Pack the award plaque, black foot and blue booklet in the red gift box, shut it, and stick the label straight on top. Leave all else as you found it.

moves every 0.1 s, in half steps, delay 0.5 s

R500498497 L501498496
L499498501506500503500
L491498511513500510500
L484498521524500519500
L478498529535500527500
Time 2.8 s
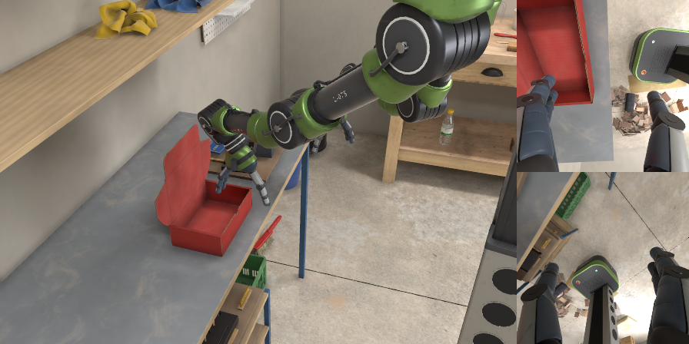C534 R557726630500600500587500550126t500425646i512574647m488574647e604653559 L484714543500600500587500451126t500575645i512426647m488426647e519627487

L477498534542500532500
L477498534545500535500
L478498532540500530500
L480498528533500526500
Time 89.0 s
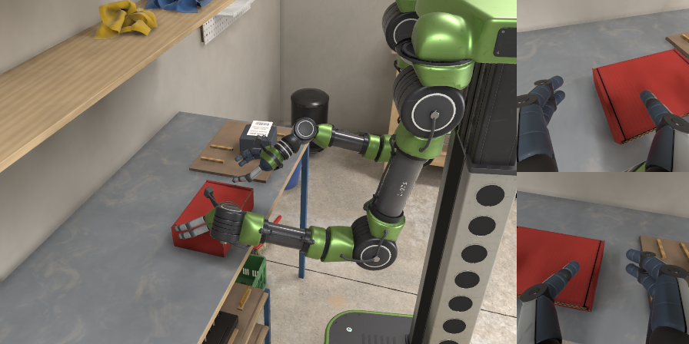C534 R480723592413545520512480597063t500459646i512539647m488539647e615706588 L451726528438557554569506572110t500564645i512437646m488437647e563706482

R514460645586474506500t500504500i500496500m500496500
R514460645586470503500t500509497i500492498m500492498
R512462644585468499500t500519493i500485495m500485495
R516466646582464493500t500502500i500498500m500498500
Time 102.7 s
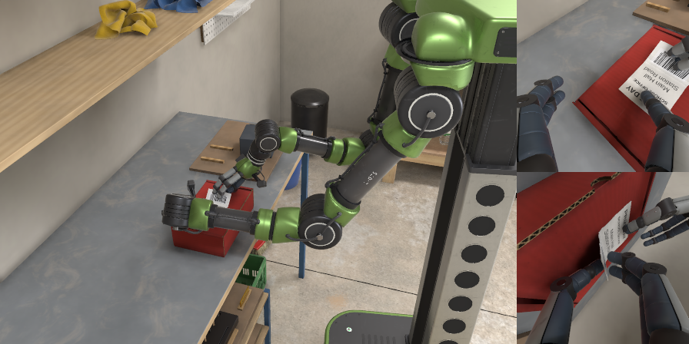C534 R466733570426558465473427437004t500495645i512515645m488516645e586707589 L443733544464564568593516534110t500564645i512437646m488437647e533695488

R500498500499500501500i500505500m500505500 L506504503t500500499
R500498500496500501500m500504500 L510498504
R501498501491500503500m500503500 L517496517
R503496503490500504500i500501500 L525496540
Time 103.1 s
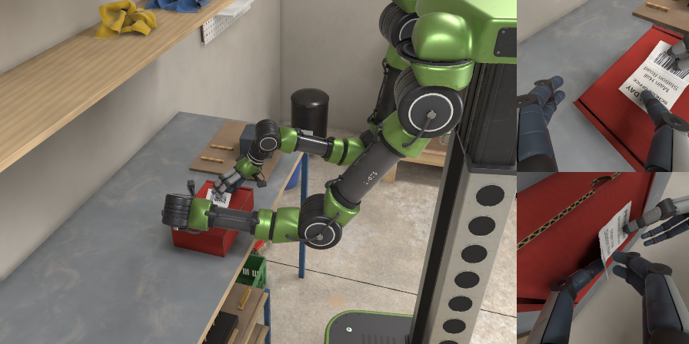C534 R466733570426558465473427437010t500495645i512522646m488522646e586707589 L443733544464564568593515534110t500564646i512437646m488437647e533695488

R503494503490500504500 L526500547t500502500
R503494503490500504500 L522506537
R503496500487500504500 L512510519t500501500
R501494499481500507500
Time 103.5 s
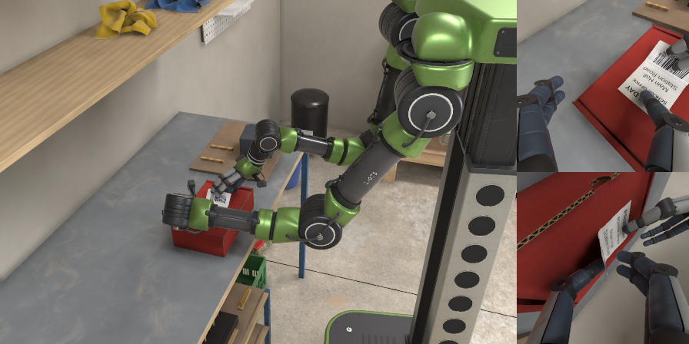C534 R466733570426557465473426438015t500495645i512528646m488528646e586707589 L444733544464564568593516534109t500563646i512437646m488437647e533695488

R500492497473500509500
R499490496466500508500t500501499
R497488494462502506500t500502499
R496488490459502501500
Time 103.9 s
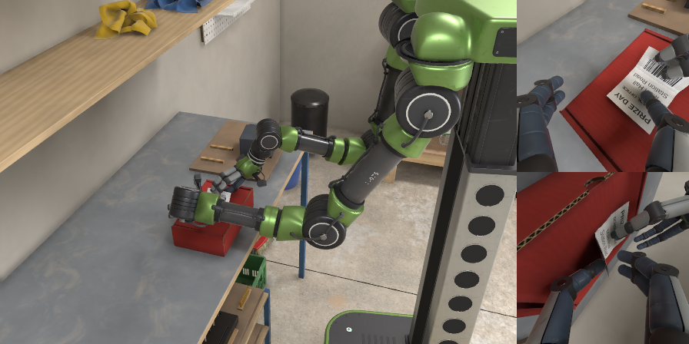C534 R466733570425554461474423442017t500495645i512528646m488529646e587708589 L447733550463564567592517534110t500564645i512437646m488437647e536697490

R496486490460502502500
R497484491464502512500 Lt500500501
R500482497469502519500
R504488499476500521500
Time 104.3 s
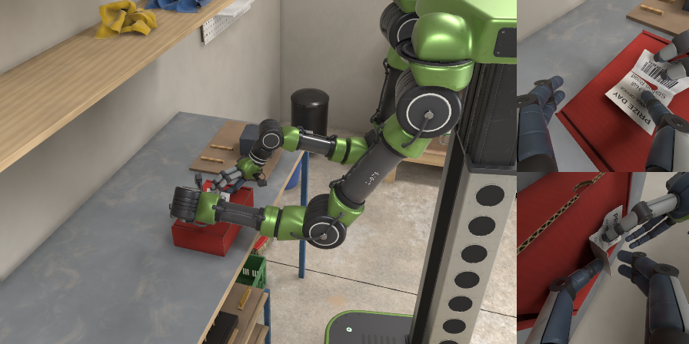C534 R466732569423545455477415453019t500492646i512528646m488529646e589708590 L448733551464564568593516534111t500564645i512437646m488437647e536696490

R503482503486500517500
R503476503496500510500i500501501m500500501 Lt500501500
R503474503503500503500
Lt500501499
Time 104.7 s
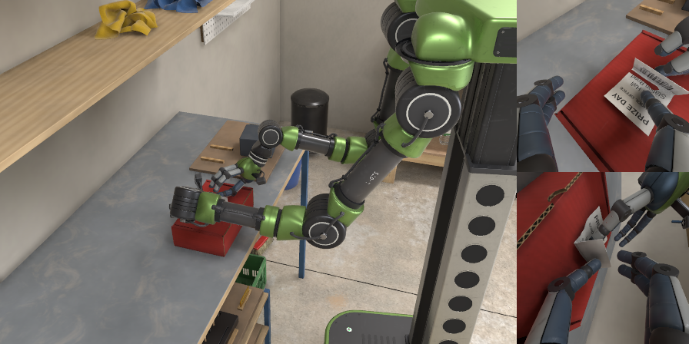C534 R465729568422532447479406473020t500492646i512528646m488529646e590708590 L448733551464564568593515534110t500564645i512437646m488437647e536696490

R501492501
hold
hold
hold
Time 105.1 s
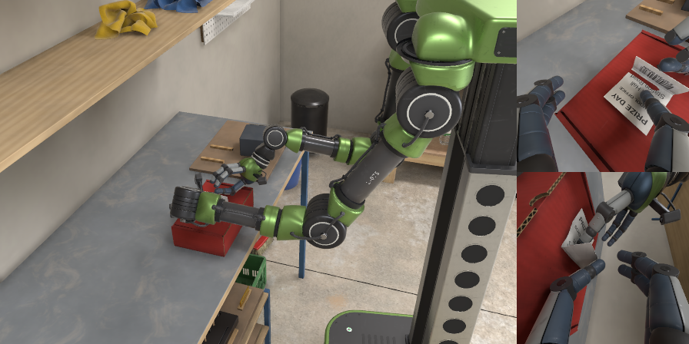C534 R465726568419519444488402483017t500495645i512529646m488529646e594708590 L448733551465564568593515534110t500564646i512437646m488437647e536696490

R506466500t500479500i500496500m500496500
R513432502t500471500i500504500m500504500
R527398505t500469500i500509500m500509500
R544382508
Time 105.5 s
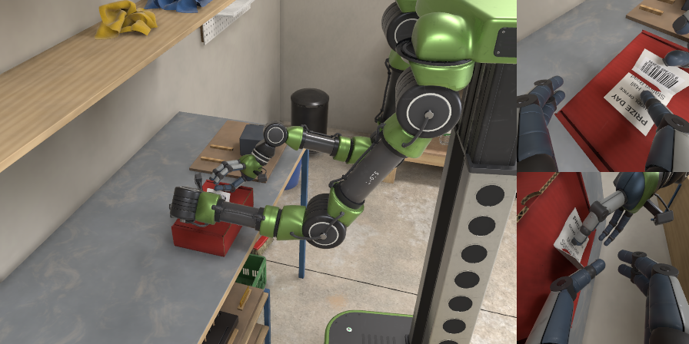C534 R465724568419520445488402482017t500495645i512529647m488529647e593708590 L448733551464564568593515534110t500564645i512437646m488437647e536696490

R556372509
R562372510 Lt500501501
R556382509
R548402506
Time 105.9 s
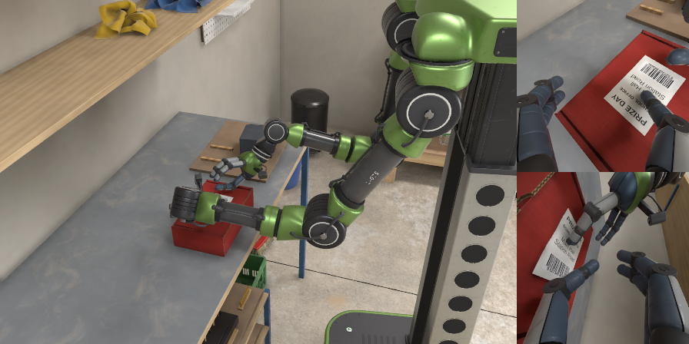C534 R466720568419520445488402482031t500480646i512528647m488528647e593708590 L448733551464564568593515534110t500564645i512437646m488437647e536696490

R530436505
R516468502
hold
R503496500
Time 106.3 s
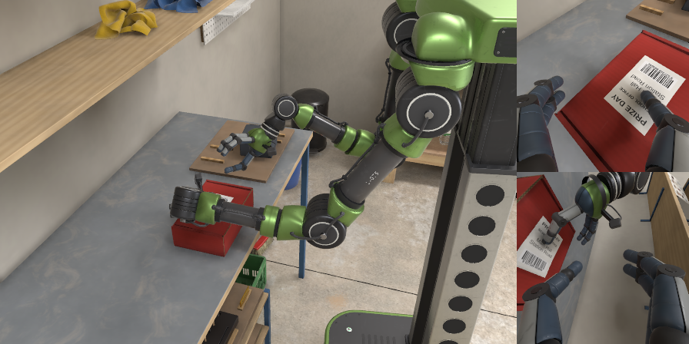C534 R474700569419520445488402482059t500461645i512537647m488537647e594708590 L448733551464564568593516534110t500564645i512437646m488437647e536696490

Lt500501499
hold
L503504503
L506494503
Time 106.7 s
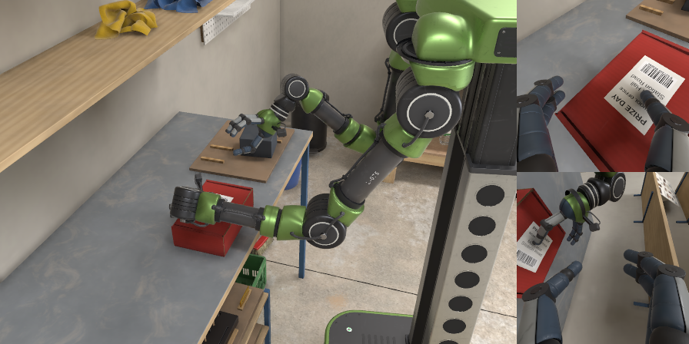C534 R480687570419521445488402482059t500461645i512538647m488537647e593708590 L448733551464564568593515534110t500564646i512437646m488437647e536696490

L517490503
L534492506
L541500505
L531512503t500499500
L516510499
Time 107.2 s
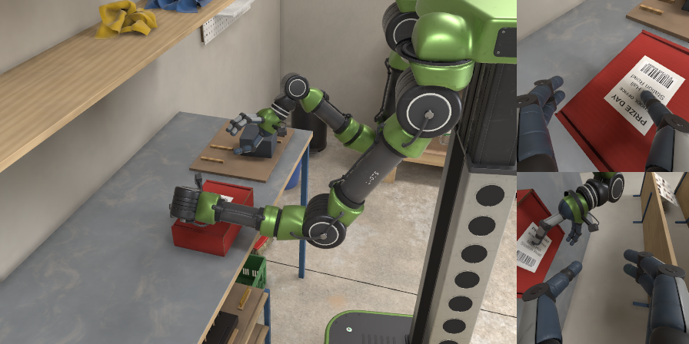C534 R480687570419520445488402482059t500461645i512538647m488537647e593708591 L448733551464564568593516534110t500564645i512437646m488437647e536696490

L503498494
R500500500 L493492476t500501500
L483492445
L477498436
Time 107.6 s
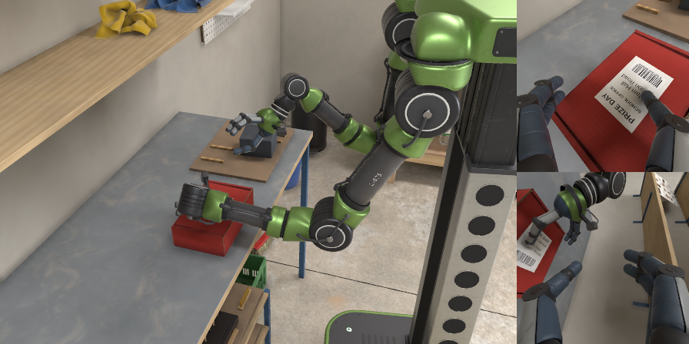C534 R480687571419520445488402482059t500461645i512538647m488537647e593708591 L452732552463564567592517534111t500565645i512437646m488437647e540699490

L487510452
L492510477
L493496496
L482490504
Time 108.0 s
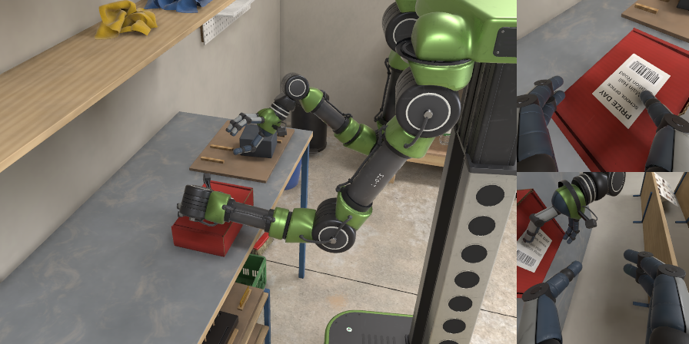C534 R480687571419520445488402482059t500461645i512538647m488537647e593708591 L453733550463564567592517534110t500564645i512437646m488437647e542699489

L462488512
L446492519
L440496522
L449502519
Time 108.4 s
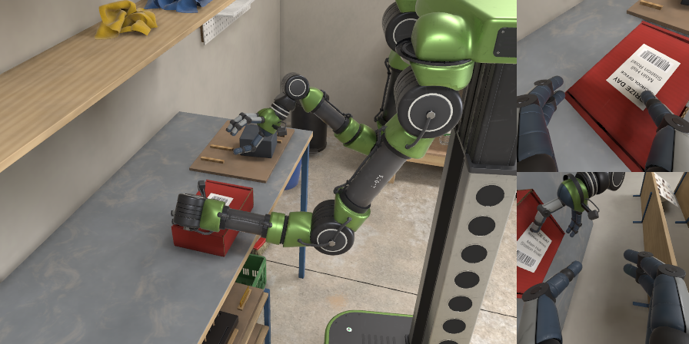C534 R480687570419520445488402482059t500461645i512538647m488537647e593708590 L450733543463564568592517534111t500565645i512437646m488437647e540699487

L469512511
L487510507
L500496506
L509492524t500498501
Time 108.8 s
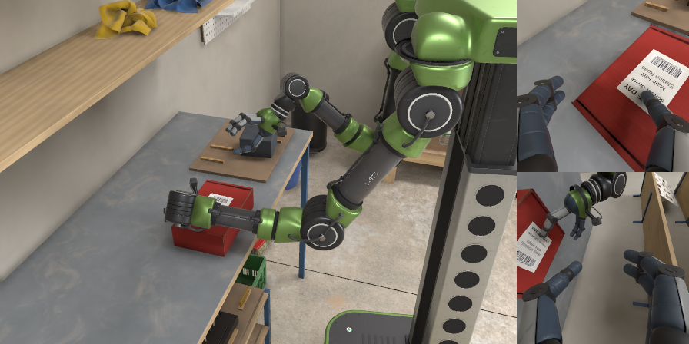C534 R480687570419520445488402482059t500461645i512538647m488537647e593708591 L443732545463564567592517534111t500564645i512437646m488437647e534696488

L520492556t500498501
L524500565
L520510547
L512508524
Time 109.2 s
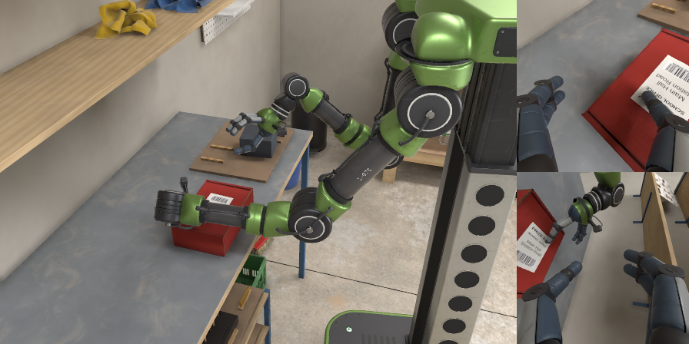C534 R480687570419520445488402482059t500461645i512538647m488537647e593708590 L438732547464564568593516534112t500565645i512437646m488437647e527691490

L508498511t500501500
L511492526
L519492554
L523500561
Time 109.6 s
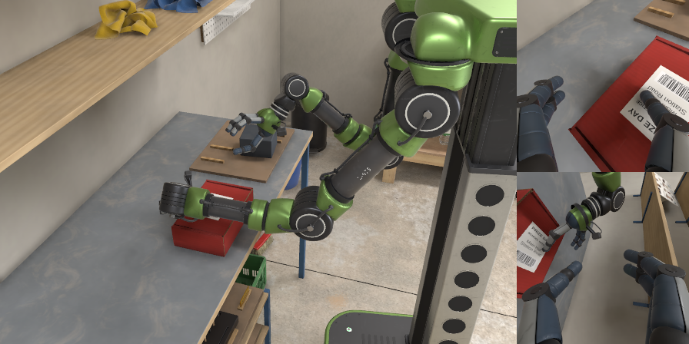C534 R479687570419520445488402482059t500461645i512538647m488537647e593708590 L440732555463564567592517534110t500564646i512437646m488437647e529692492

L519512546
L512510521
L510498504
L520494495
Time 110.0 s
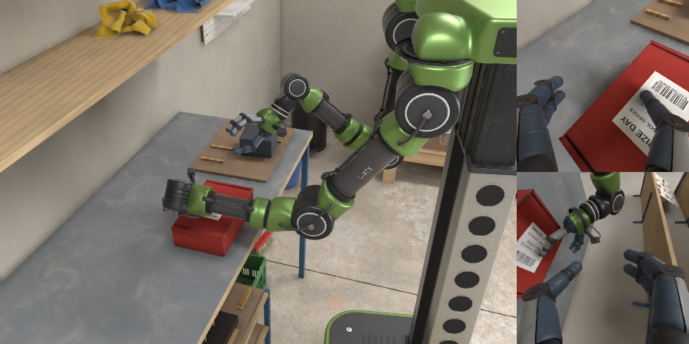C534 R480687570419520445488402482059t500461645i512538647m488537647e593708590 L442732559463564567592517534110t500564646i512437646m488437647e530692493

L537494486t500501499
L543500484
L533510488
L519510493
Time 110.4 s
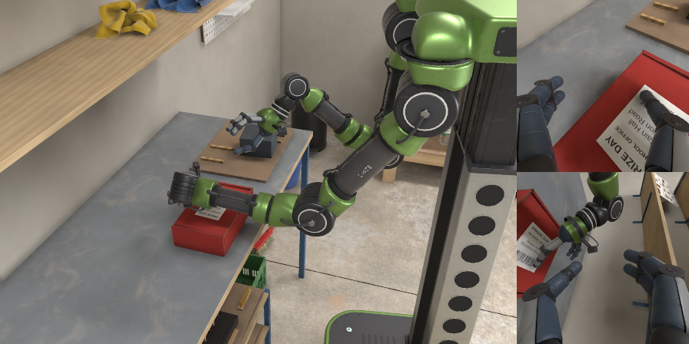C534 R480687570419520445488402482059t500461645i512538647m488537647e593708590 L445732566463564568592517534109t500563646i512437646m488437647e531693496

L510498496
L517492492
L537494486t500502500
L541500485
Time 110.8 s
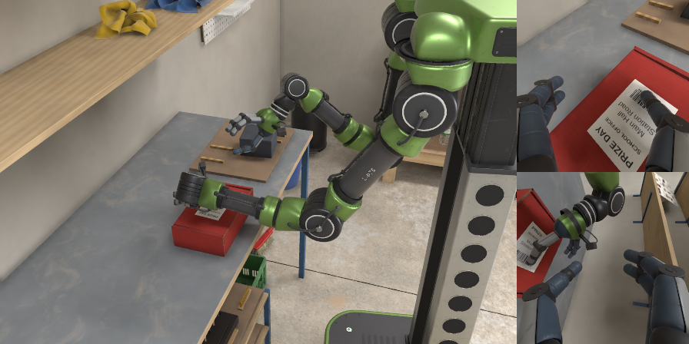C534 R480687571419520445488402482059t500461645i512538647m488537647e593708590 L450733564463564567592517534110t500564645i512437646m488437647e537696495

L534512489
L517516495
hold
Lt500501500
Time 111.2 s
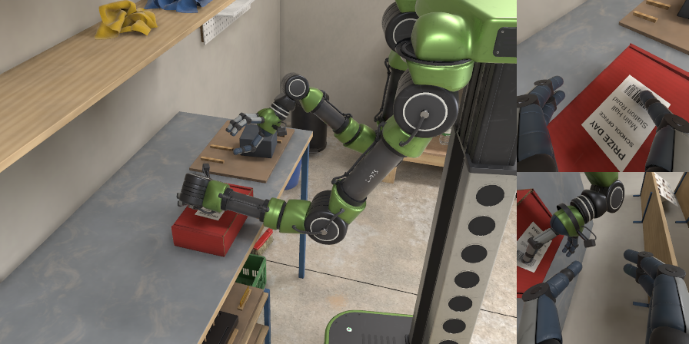C534 R479687571419520445488402482059t500461645i512538647m488537647e593708591 L452732563463564567592517534110t500564645i512437646m488437647e538697494

hold
Lt500502500
hold
L501506499
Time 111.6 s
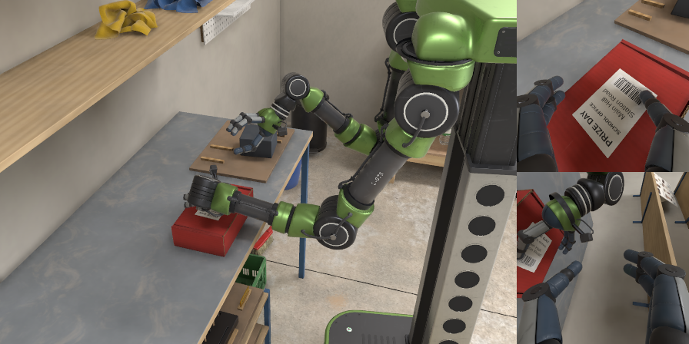C534 R480687570419520445488402482059t500461645i512538647m488537647e593708591 L457733562463564568592517535109t500563646i512437646m488437647e543700492

L499478501
L493442504t500503499
L479402515
L466380525t500500499
L456370532t500499500
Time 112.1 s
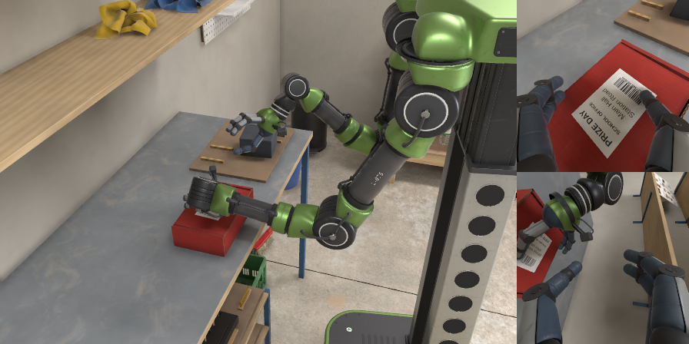C534 R480687570419520445488402482059t500461645i512538647m488537647e593708591 L457733562464563568593515535109t500563646i512437646m488437647e543699492

L451370533
L454382530
L463402525
L477434517
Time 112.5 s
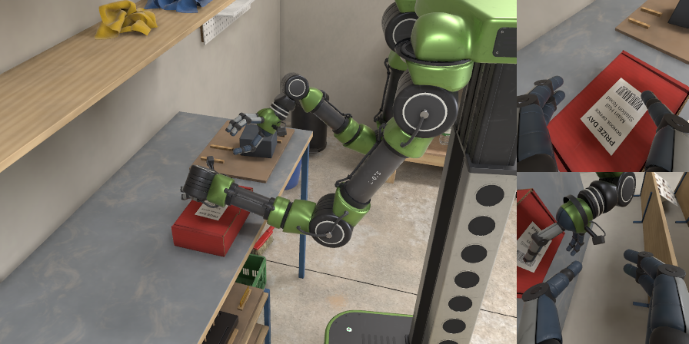C534 R480687570419520445488402482059t500461645i512538647m488537647e593708591 L454723563463564567592517534112t500565645i512437646m488437647e541699493

hold
hold
hold
hold
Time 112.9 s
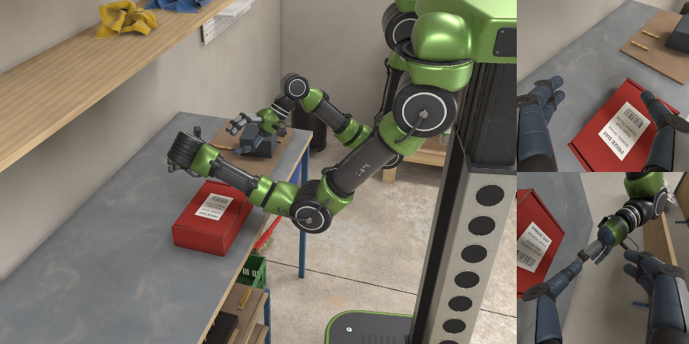C534 R480687571419520445488402482059t500461645i512538647m488537647e593708590 L446703569463564567592517534111t500564645i512437646m488437647e530692498

hold
hold
hold
hold
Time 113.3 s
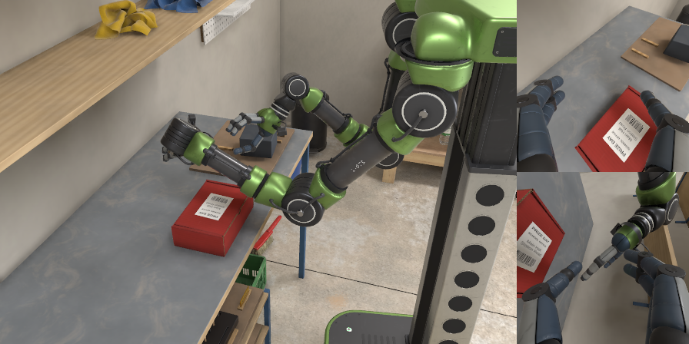C534 R480687570419520445488402482059t500461645i512538647m488537647e593708590 L444697570463564567592517534111t500564645i512437646m488437647e525688500

hold
hold
hold
hold
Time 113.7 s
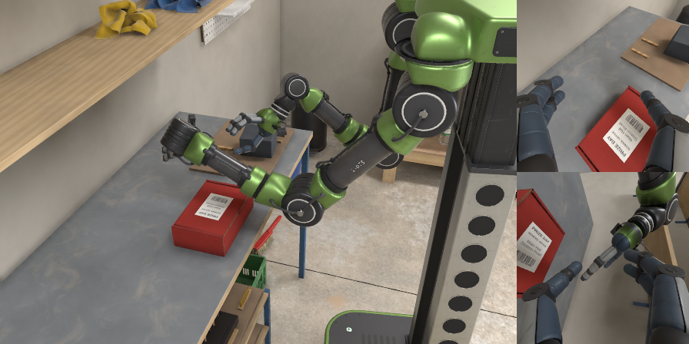C534 R480687571419520445488402482059t500461645i512538647m488537647e593708590 L444697570463564567592517534111t500564645i512437646m488437647e525688500

hold
hold
hold
hold
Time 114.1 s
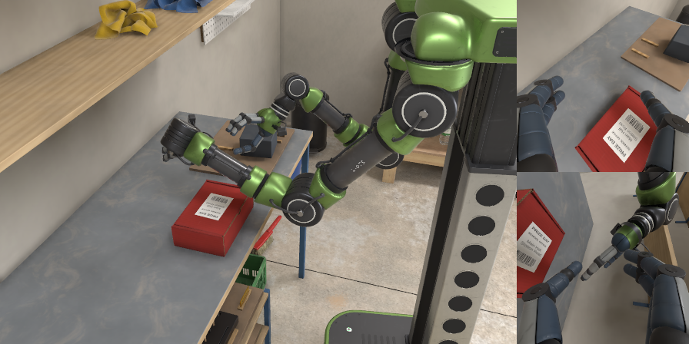C534 R480687570419520445488402482059t500461645i512538647m488537647e593708590 L444697570463564567592517534111t500564645i512437646m488437647e525688500

done
